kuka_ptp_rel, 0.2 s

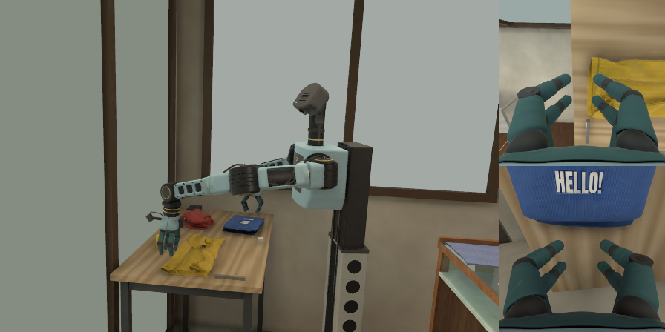R joints 103 116 -122 100 80 -71 4, 253 -587 866, 0 0 -100, 96 -30 0, 50, tips 18 -33 131, 19 33 131, -19 33 131, -19 -33 131. L joints 88 18 -106 57 -85 71 -60, 604 134 907, 7 -1 -100, -15 -99 0, 30, tips 19 23 131, 19 -23 131, -19 -24 131, -19 23 131. Torso joints 737. Base. Camera 392 1498 1450, -5 -99 -16, -100 5 4

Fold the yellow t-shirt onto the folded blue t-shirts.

R: PTP_REL {A1 0.37, A2 0.72, A3 3.27, A4 4.69, A5 -0.16, A6 -4.14, A7 -2.38}
R: GRIP(49.5)
L: PTP_REL {A1 0.01, A2 -0.09, A3 0.02, A4 -0.13, A5 0.03, A6 0.06, A7 -0.05}
L: GRIP(30.5)
